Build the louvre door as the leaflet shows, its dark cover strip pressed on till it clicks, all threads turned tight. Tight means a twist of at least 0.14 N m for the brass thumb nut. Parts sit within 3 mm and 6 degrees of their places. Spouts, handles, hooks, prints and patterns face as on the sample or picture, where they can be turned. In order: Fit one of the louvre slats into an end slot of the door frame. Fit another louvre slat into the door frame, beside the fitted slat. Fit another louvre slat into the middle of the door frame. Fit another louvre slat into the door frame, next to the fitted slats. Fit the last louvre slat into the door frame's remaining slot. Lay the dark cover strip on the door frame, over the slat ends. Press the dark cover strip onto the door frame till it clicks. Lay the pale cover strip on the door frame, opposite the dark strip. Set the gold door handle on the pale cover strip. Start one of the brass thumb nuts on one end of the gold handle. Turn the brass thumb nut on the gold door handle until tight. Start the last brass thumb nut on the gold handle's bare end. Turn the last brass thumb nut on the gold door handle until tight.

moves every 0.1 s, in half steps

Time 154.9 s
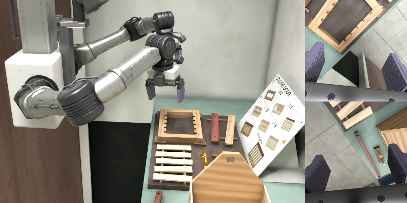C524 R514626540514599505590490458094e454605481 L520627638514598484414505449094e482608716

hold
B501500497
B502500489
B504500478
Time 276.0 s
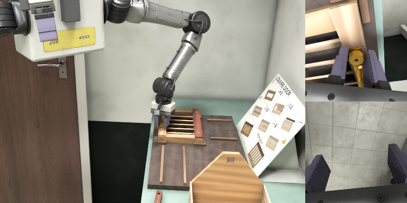C524 R439558471513599493527490404094e355537478 L516695624500600500411500546027e551589668

hold
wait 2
L500484500
L501464497500498500500
L506446493500492500500
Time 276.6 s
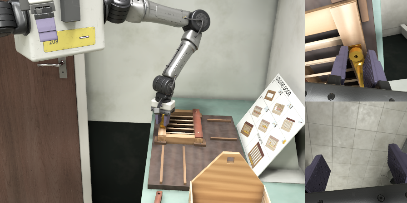C524 R439558471513599493527490404094e355537478 L516691624500600500411500546027e551587670

L514442486500482500504
L529462471500462500500
L544488454500444500500
L552504442500436500500
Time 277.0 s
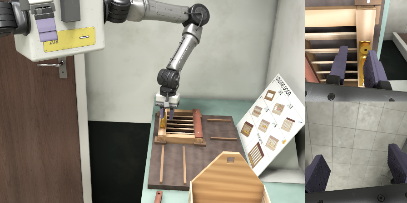C524 R439558471513599493527490404094e355537478 L521683619500600500402500522031e550583672

L554506442500432500500e512508461
L553506444500432500500e513504458
L552504442499432498500
L552506442499432498500
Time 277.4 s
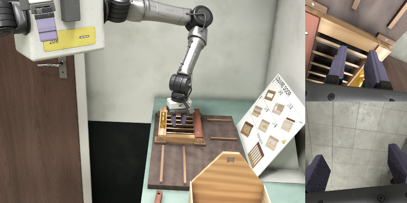C524 R439558471513599493527490404094e355537478 L533685606500600500404500472031e553585664

L551506445500434500500
L553504444500434500500
L553504444500432500500
L553506444500432500500
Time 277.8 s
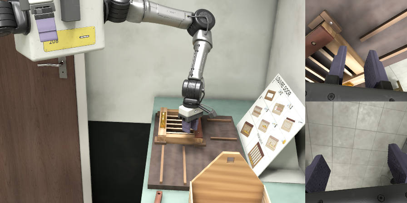C524 R439558471513599493527490404094e355537478 L544686594500600501429500430031e555588656

L551506445502434499500
L552504442500434500500
L552504442499432498500
L553504444499432498500e502512452
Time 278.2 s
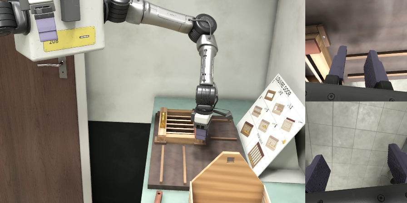C524 R439558471513599493527490404094e355537478 L555687583499600501471501404031e555591647

L551504445500434500500
L552504442500434500500
L553506444500432500500
L552504442499434498500
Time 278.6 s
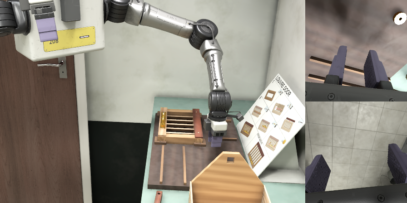C524 R439558471513599493527490404094e355537478 L566688571499600501521501402031e555595636

L553504444501434497500
L551506445502434499500
L549510446500436500500e485520431
L537526459499452498500
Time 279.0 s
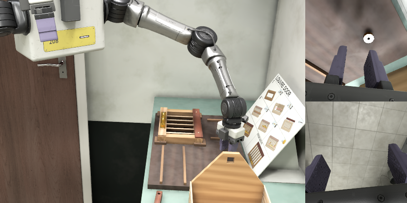C524 R439558471513599493527490404094e355537478 L577689559498600501564502423031e552599623

L524542473499470498500
L509550490499486498500
L501542497
L501522502
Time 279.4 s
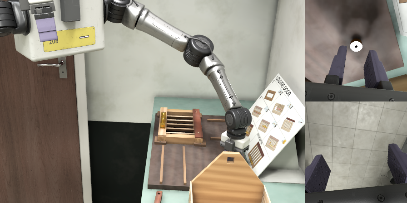C524 R439558471513599493527490404094e355537478 L580698556499600500574501433031e548606615

L503506501
L503500501500500500500
hold
L497502499
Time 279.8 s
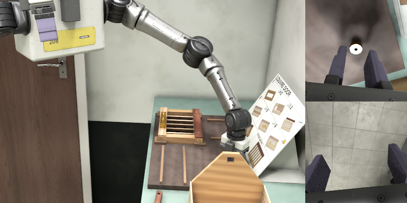C524 R439558471513599493527490404094e355537478 L581699556499600500574501433031e548607614

L500510500
L500518500
L500524500
L500526500
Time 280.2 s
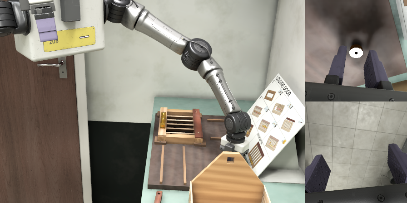C524 R439558471513599493527490404094e355537478 L580702556499600500574501433031e546609613

L500524500499500498500
L500520500
L500512500
hold
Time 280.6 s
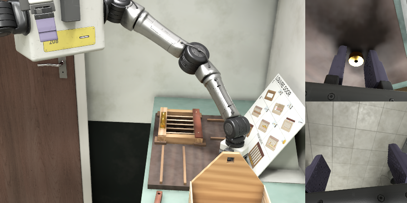C524 R439558471513599493527490404094e355537478 L580707556500600500574500433031e544612611

hold
L500500500500500500469
hold
L500500500
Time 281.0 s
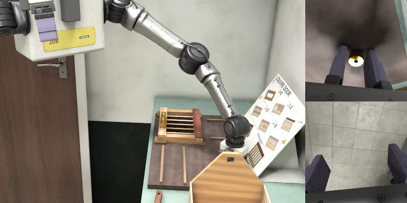C524 R439558471513599493527490404094e355537478 L580707556500600500574500433026e544612611

hold
hold
hold
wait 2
L500484500
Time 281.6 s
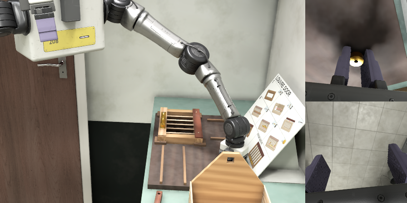C524 R439558471513599493527490404094e355537478 L580707556500600500574500433021e544612611

L500462500
L503434501e535450533
L499416507501496502500e539438545
L486418525501482502500e539440564
